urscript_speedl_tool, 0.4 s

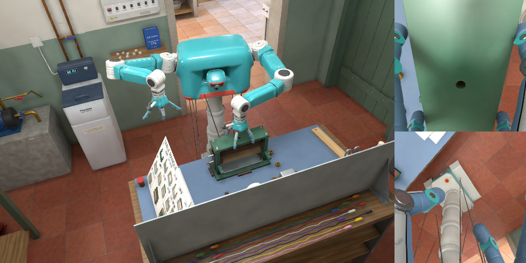R -254 938 1166, -2 100 1, -31 -1 95, 45, tips 0 -29 123, 93 0 112, 0 29 123, -93 0 111. L 131 1078 1111, 0 100 -1, -90 1 44, 126, tips 0 71 124, 71 0 124, 0 -71 124, -72 0 123. Base. Camera 1292, -6 67 74, 100 8 0

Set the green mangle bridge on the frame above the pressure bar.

speedl(in_tool([0.000, 0.000, 0.000, 0.00, 0.00, 0.00]), a=5) # right
rq_move(150) # right
set_thumb([0.000, -0.018, 0.005]) # right
set_index([-0.011, 0.000, 0.009]) # right
set_middle([0.000, 0.018, 0.005]) # right
set_ring([0.010, 0.000, 0.009]) # right
speedl(in_tool([-0.001, 0.000, -0.001, 0.00, 0.00, 0.00]), a=5) # left
rq_move(0) # left
set_thumb([0.000, 0.004, -0.001]) # left
set_index([0.000, 0.000, 0.000]) # left
set_middle([0.000, -0.001, 0.000]) # left
set_ring([0.000, 0.000, 0.000]) # left
set_base([0.000, 0.000, 0.000])
